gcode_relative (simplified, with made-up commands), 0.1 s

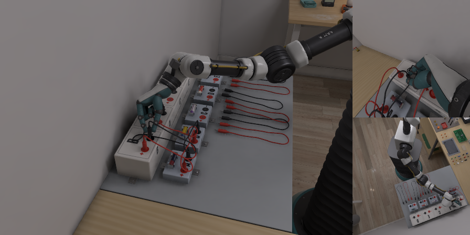R 707 -465 943, 45 56 -70, 76 -65 -4, 1, tips 14 36 125, 16 58 126, 7 45 63, -10 43 56, -22 42 51. Base. Camera 1112 161 1576, -49 -60 -63, -77 64 -2

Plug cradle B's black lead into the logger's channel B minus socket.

G91 G1 X-0.4 Y-0.4 Z-0.9 A0.0 B0.0 C0.0 S0.0
